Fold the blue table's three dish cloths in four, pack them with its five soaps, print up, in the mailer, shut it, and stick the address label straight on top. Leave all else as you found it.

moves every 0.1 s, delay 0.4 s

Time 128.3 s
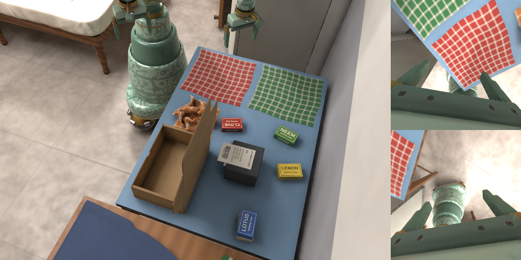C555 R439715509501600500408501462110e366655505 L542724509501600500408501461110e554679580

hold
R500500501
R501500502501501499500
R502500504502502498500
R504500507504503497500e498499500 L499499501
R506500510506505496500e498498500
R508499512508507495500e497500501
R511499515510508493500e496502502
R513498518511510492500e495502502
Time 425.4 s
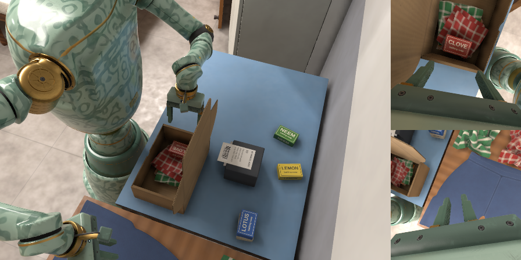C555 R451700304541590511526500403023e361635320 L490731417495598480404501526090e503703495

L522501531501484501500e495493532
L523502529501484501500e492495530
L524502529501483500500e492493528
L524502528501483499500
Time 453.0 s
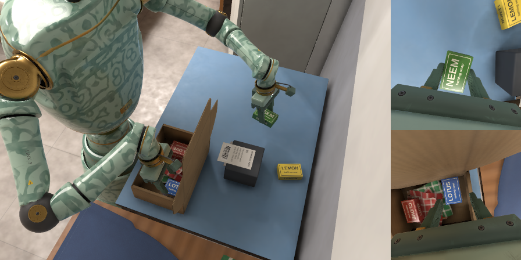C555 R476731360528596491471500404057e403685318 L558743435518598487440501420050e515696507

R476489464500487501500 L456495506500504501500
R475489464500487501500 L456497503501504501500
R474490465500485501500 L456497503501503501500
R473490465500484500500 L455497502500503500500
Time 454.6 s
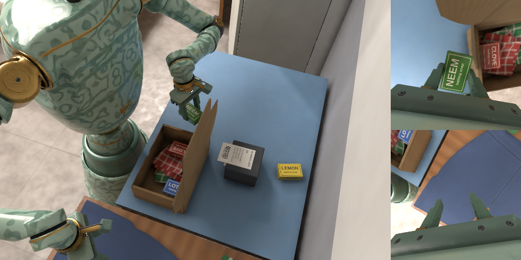C555 R439715309524596511542500409057e355655317 L494735426516598486434500425050e512702498

L480499462499494500500e493491454
L480499462499493500500e486495457
L480500461499492501500e481497460
L481500461499491501500e478497462
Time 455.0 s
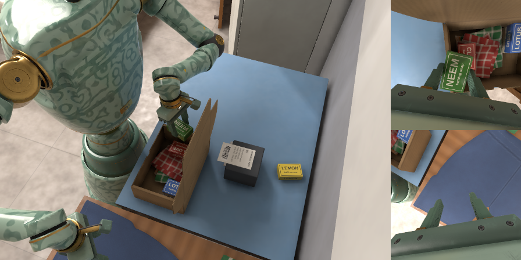C555 R439715309524597511542500409057e355655317 L485736410517598488440501420050e512701476

L482501461499490500500e475497463
L483502462499490500500e473497466
L484504467499492501500e474499472
L487508473499493501500e476501480
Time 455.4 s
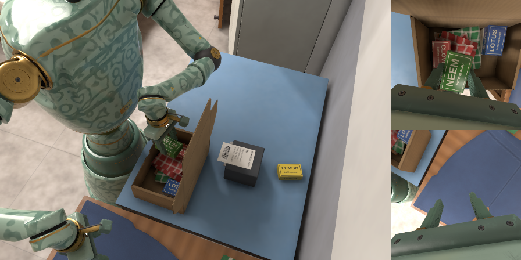C555 R439715309524597511542500409057e355655317 L475736391518598490451501413050e504698452

L491513482e481505489
L495515491499498500500
R500499501 L498513497
L499508499
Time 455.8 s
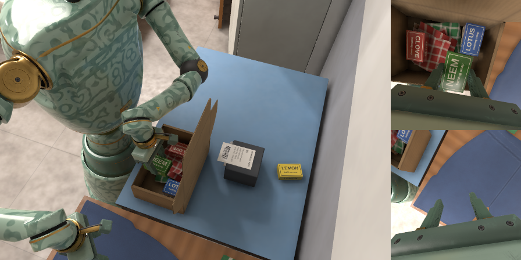C555 R439715309524597511542500409057e355655317 L469737377520598493462501408050e495697441

L499504500
hold
L500500500
hold
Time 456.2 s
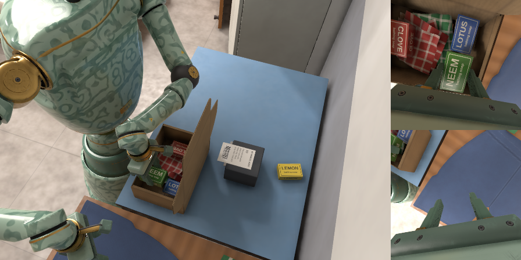C555 R439715309524597511542500409057e355655317 L466743371520598493466500406050e489699438

hold
L499501500
L499503501
L498506501
L498508501
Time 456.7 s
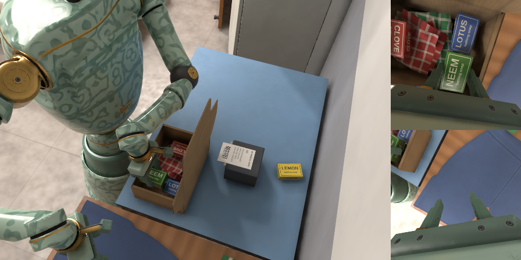C555 R439715309524597511542500409057e355655317 L466744371520598493466500406050e488699438

L498510500
L499511500
L499511501
L500511501
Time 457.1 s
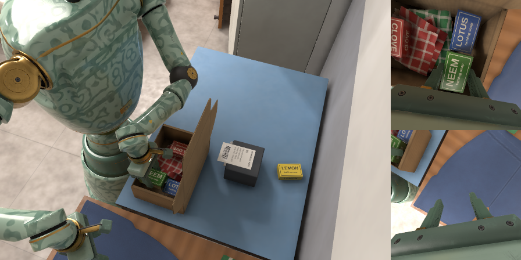C555 R439715309524597511542500409057e355655317 L465747371520598493466500406050e488700439

L500511500
L500510500
L499507501
L500504501
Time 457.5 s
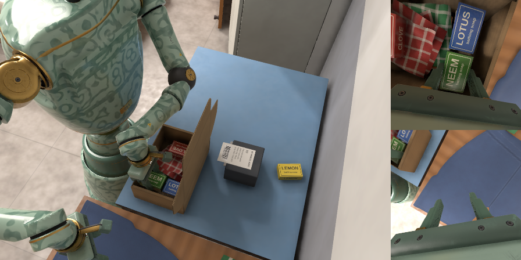C555 R439715309524597511542500409057e355655317 L465751371520598493466500406050e486702439

hold
hold
hold
hold
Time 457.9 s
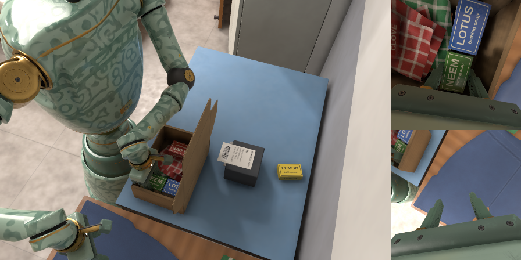C555 R439715309524597511542500409057e355655317 L465755371520598493466500406050e485703440

hold
hold
L500499501
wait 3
L500500500
L500501500
L499502500
L499503501
L500503501
L500503500
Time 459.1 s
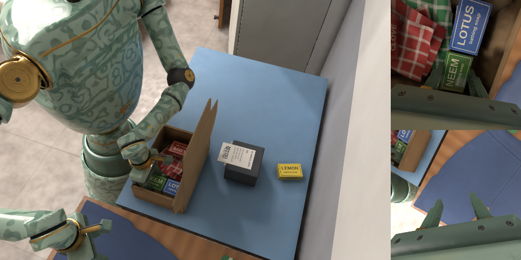C555 R439715309524597511542500409057e355655317 L465756371520598493466500406050e485703440

L500503500
L499504500
L500504501
L500503500
